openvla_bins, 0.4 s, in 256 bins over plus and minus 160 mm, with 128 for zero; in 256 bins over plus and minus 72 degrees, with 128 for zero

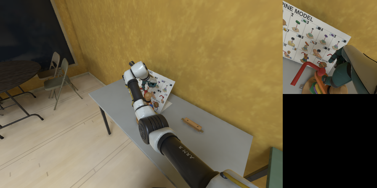R 41 -47 776, -12 67 73, 78 -39 49, 25, tips 15 19 125, 15 75 126, 6 43 74, -10 40 66, -22 39 59. Base. Camera 722, 0 -78 -63

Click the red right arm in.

125 144 145 128 129 127 64 128 126 128 128 128 128 128 128 128 128 128 128 128 128 128 128 128 128
